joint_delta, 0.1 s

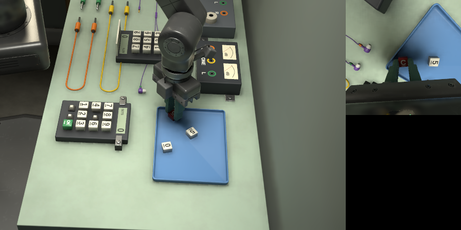R joints 35 55 88 0 37 119, 435 -343 26, 0 0 -100, 44 -90 0, 20. Torso joints 498. Camera 167 -1155 954, 21 64 -74, 97 -26 5

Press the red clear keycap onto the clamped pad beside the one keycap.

R500492501500508500480
